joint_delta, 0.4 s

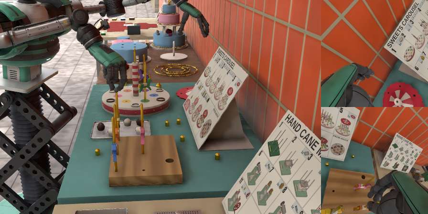R joints 93 80 -75 117 65 -78 55, 501 -344 210, 0 1 -100, 96 -28 0, 4, tips 15 37 125, 23 56 126, 6 56 125, -10 40 66, -22 39 60. L joints 98 49 -73 71 -101 72 -170, 656 297 260, 0 0 -100, -98 20 1, 96, tips 15 12 123, 21 -106 124, 4 -106 125, -13 -107 122, -28 -104 102. Torso joints 257. Base. Camera 858 -1389 573, -19 91 -37, 98 20 -1

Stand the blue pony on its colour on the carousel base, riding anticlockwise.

R493496503460447421618499t500500500i500500500m500500500r500500500l500500499 L500500500499500500500500
